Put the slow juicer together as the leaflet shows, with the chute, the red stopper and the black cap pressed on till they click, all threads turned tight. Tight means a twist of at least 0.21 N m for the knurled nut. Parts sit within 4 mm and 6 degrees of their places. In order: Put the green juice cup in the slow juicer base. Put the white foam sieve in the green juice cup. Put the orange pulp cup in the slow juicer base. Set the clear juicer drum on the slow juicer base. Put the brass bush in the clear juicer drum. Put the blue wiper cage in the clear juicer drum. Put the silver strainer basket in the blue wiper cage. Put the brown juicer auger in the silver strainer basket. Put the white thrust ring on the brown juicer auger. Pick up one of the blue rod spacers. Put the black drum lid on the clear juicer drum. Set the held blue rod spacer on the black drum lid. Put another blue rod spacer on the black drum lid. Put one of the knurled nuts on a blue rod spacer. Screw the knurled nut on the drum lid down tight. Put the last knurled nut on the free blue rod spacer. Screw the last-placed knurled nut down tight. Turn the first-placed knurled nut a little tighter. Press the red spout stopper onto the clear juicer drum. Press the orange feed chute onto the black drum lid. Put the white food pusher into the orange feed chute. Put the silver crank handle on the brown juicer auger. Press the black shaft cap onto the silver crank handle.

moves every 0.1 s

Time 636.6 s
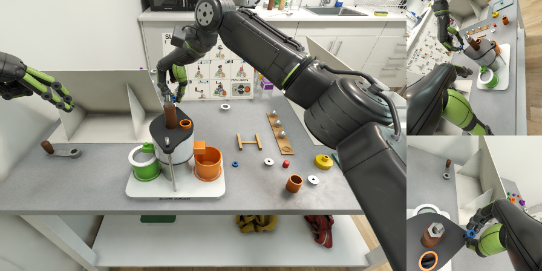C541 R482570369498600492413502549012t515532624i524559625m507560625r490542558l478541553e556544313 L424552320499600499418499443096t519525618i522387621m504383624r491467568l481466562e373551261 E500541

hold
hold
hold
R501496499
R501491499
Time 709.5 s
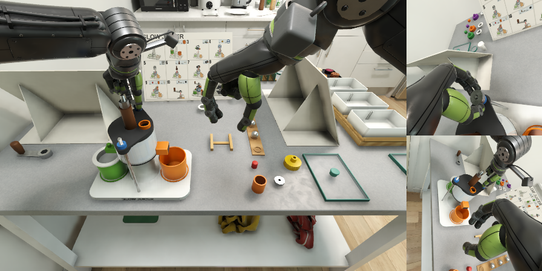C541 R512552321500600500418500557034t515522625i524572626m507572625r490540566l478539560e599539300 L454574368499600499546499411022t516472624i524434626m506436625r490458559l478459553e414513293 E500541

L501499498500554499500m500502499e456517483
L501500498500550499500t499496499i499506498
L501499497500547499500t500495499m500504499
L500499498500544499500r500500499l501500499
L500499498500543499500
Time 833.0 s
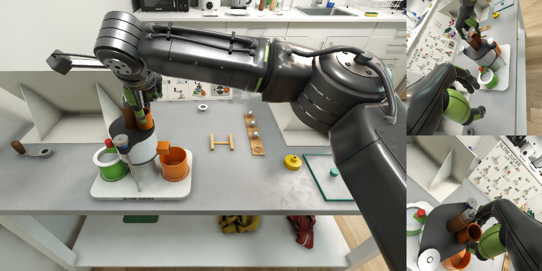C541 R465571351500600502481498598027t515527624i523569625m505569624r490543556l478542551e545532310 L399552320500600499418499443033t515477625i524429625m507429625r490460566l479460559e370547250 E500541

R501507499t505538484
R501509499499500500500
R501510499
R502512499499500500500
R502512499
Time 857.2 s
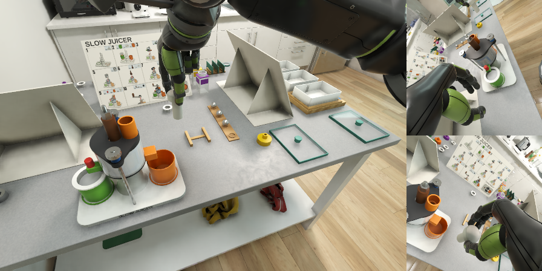C541 R485549338499600499464501593027t515525624i524567625m506568625r490543556l478541551e569522307 L391552309500600500418500443033t515477625i524429625m507429625r490460566l479460559e369550241 E500541

R451506509e450499504
R452506508e451499500
R455506507t503519495i497490497m500490496e453492494
R464504505e462488490
R475502504e472489490 L502498499
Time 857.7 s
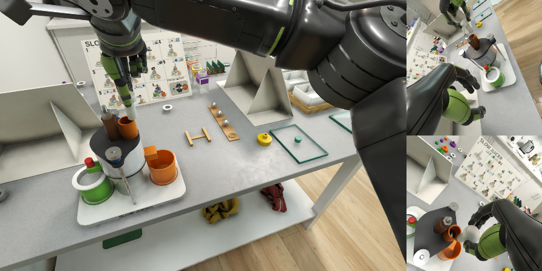C541 R460553342499600499464501593027t516525624i523567625m506568625r490543556l478541551e545519305 L391552309499600500418499443033t515477625i524429625m507429625r490460566l479460559e369550240 E500541

R489500502e485493494
Re493498498
hold
R501499499500500500500
hold
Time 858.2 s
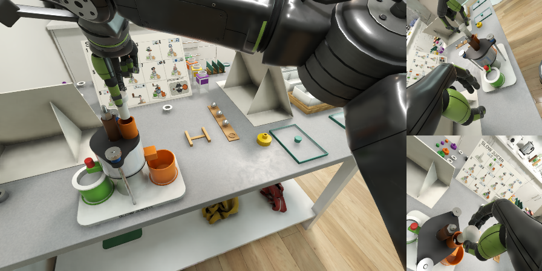C541 R457553343499600499464500593027t516525624i522567625m506568625r490543556l478541551e541517303 L392552309499600500418499443033t515477625i524429625m507429625r490460566l479460559e369550240 E500541

hold
hold
Rt500519495m500491497
R503498499 L502498499
R504498499 L503498500
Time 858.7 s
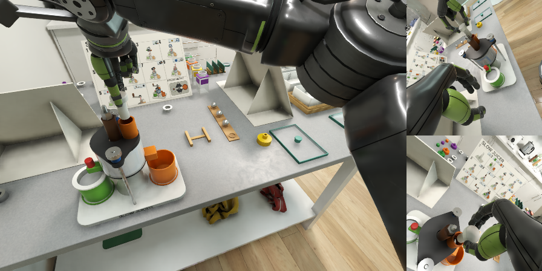C541 R457553343499600499464500593027t515525624i522567625m506568625r490543556l478541551e541517303 L392552309499600500418499443033t515477625i524429625m507429625r490460566l479460559e369550241 E500541

hold
hold
hold
R499501499
R499504499i499491498
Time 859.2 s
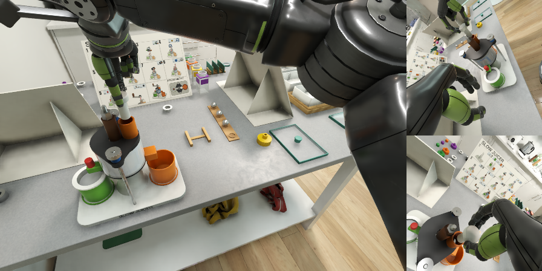C541 R457554343499600499464500593027t515525624i522567625m506568625r490543556l478541551e541517304 L392552309499600500418499443033t515477625i524429625m507429625r490460566l479460559e369550241 E500541

R500505499
R501505499
R502505499
R502506499
R501511499
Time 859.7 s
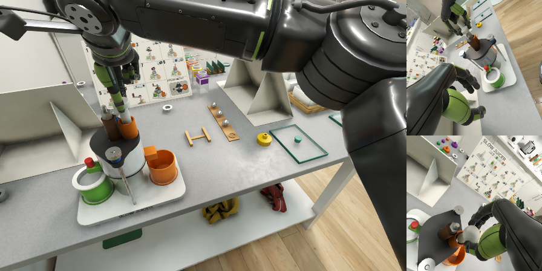C541 R457557343499600499464500593027t515525624i523567625m506568625r490543556l478541551e542519304 L392552309499600500418499443033t515477625i524429625m507429625r490460566l479460559e369550241 E500541

R501515499
R501514498499500500500
R501511498
R501508499
R501505499
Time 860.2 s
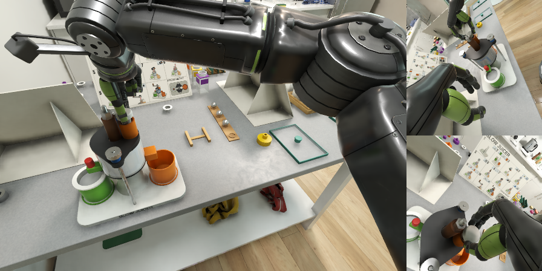C541 R457564343499600498464501593027t515525624i523567625m506568625r490543556l478541551e542522306 L392552309499600500418499443033t515477625i524429625m507429625r490460566l479460559e369550241 E500541

R502502499
hold
hold
R501499499
hold
hold
R501499498
hold
hold
R501499499
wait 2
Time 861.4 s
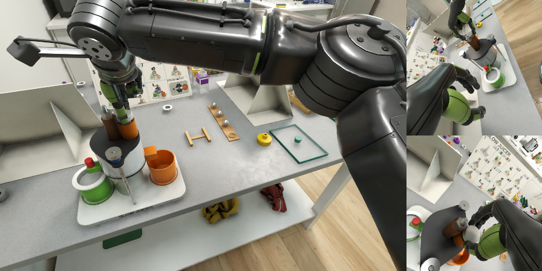C541 R457565343499600498464501593027t515525624i523567625m506568625r490543556l478541551e542523306 L392552309499600500418499443033t515477625i524429625m507429625r490460566l479460559e369550241 E500541

R501503499
R501506499
hold
hold
Rt500515496i500493498m500494498 Lt500506500i500495500m500494500
Rt500505499i500498499m500498499 Lt500509500i500491500m500491500
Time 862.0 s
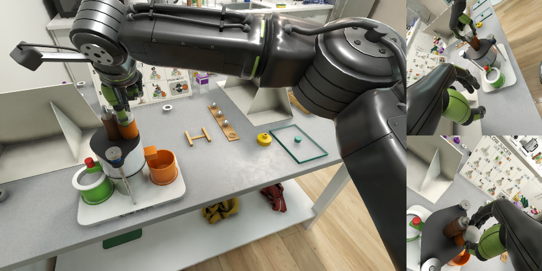C541 R457567343499600499464501593027t515525624i523567625m506568624r490543556l478541551e542524307 L392552309499600500418499443035t515478625i524428625m507428625r490460566l479460559e369550241 E500541

Rt500499500i500501500m500501500
Rt500497500i499504500m500503500
R501500499t500495500i499505500m500505500
Rt501490500i500512500m500512500r500498504l500499504
Rt501492500i501509500m500509501r500499503l500499503
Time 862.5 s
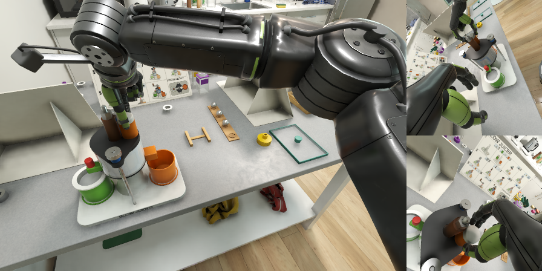C541 R457567343499600498464501593041t515518624i523574625m507575624r490542556l478541552e542524307 L392552309499600500418499443050t515486625i524420625m507420625r490460566l479460559e369550241 E500541

Rt500496500m500505501r500498506l501498505
Rt500499500l500500503
Rl500500503
R501496499r500500502l500500503 L500500499
R501485498r500500502l501500502 L493508503499501500500
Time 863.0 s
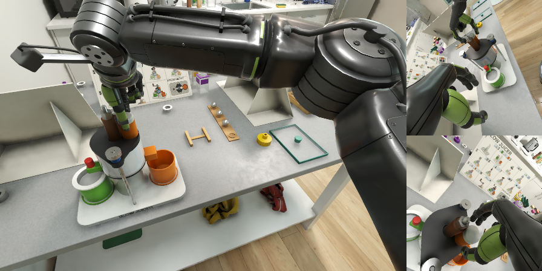C541 R457567343499600498464501593051t515514624i523579625m507580625r490540563l478540557e542524307 L392552309499600500418499443051t515486625i524420625m507420625r490460566l479460559e369550241 E500541

R503474496500499500500r500500502 L485518508498502501500
R515473489501495500500r500500502l501500501e514486496 L478528512498503502500
R528479481501490500500r500500502e533488499 L473533515498504502500
R539486475500487500500l500499501e546494501 L472535516498505503500
R544492472500485500500e551500501 L472535516498505503500
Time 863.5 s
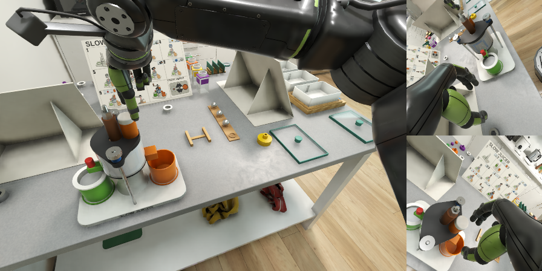C541 R467556336499600499453500588051t515514624i524579625m507580625r490540566l479540559e556518306 L379568316497600496414495449051t515486625i524420625m507420625r490460566l479460559e369551244 E500541

R546496470500484499500e552504498 L471536516498504503500
R545496469500484499500e550506495 L470536516498504503500
R545496469500484499500e550508492 L469536515498504503500
R545496470499484499500 L471536515498504503500
R544497471499485499500 L477538512499504503500e507503525
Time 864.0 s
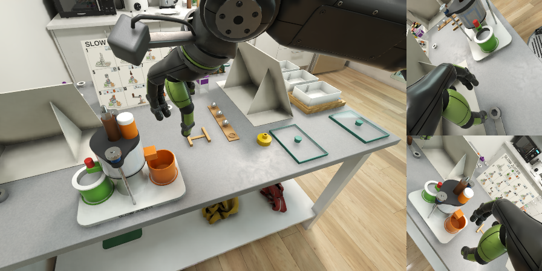C541 R491554321500600500429500571051t515514624i524579625m507580625r490540566l478539560e584522302 L362588325492599492411489456051t515486625i524420625m507420625r490460566l479460559e371552255 E500541

R542496472500486499500 L484538509499503502500e507504520
R534497476500488500500 L491532504
R525498483499491500500 L498524500
R513498491 L501512499
R504499496
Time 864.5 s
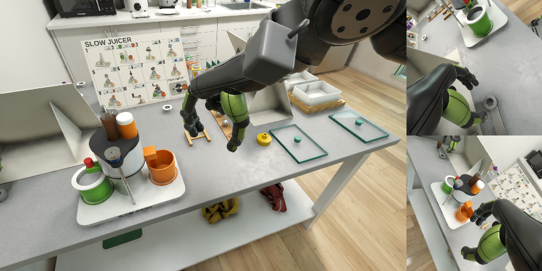C541 R506552311500600500418499557051t515514624i524579625m507580625r490540566l478539560e599527297 L357604327491599491410488458051t515486625i524420625m507420625r490460566l479460559e372555260 E500541

hold
hold
L501508499
R502499499 L501518499
L501523499
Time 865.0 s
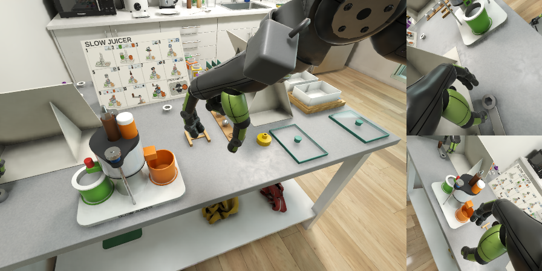C541 R506552311500600500418500557051t515514624i524579625m507580625r490540566l478539560e599527297 L357608328490599491410487458051t515486625i524420625m507420625r490460566l479460559e372556260 E500541

L501523499
L501523499
L501523499
L501522499
L501519498
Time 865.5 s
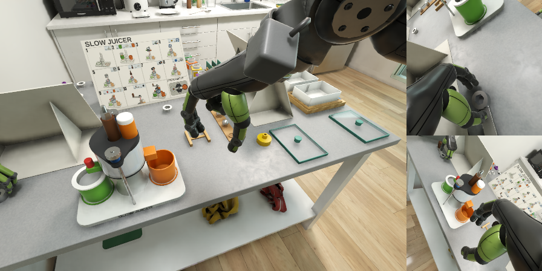C541 R506552311500600500418500557051t515514624i524579625m507580625r490540566l478539560e599527297 L357622327491599491410488458051t515486625i524420625m507420625r490460566l479460559e373560261 E500541

L501510499
L501502499
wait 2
Lm499499500
hold
L500499499
hold
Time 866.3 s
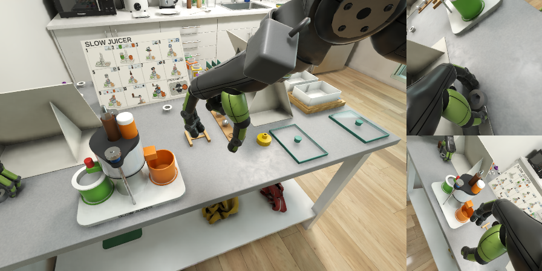C541 R506552311500600500418500557051t515514624i524579625m507580625r490540566l478539560e599527297 L357624327491599491410488458051t515486625i524420625m506420625r490460566l479460559e373561261 E500541

hold
hold
Lt500495500i500505500m500504500
hold
Lt500495500i500505500m500505500
L501499499t500496500i500505500m500504500
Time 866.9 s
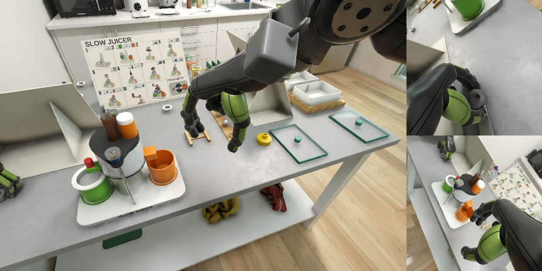C541 R506552311500600500418500557051t515514624i524579625m507580625r490540566l478539560e599527297 L357625327491599491410488458042t515482625i524425625m506424625r490460566l479460559e373561261 E500541

Lt500496500i500505500m500504500
Lt500496500i500505500m500504500
Lt500495500i500505500m500504501
Lt500495499i500505500m500501500
Lt500494500i500501500m500499500
Lt500494499i499503499m500503499
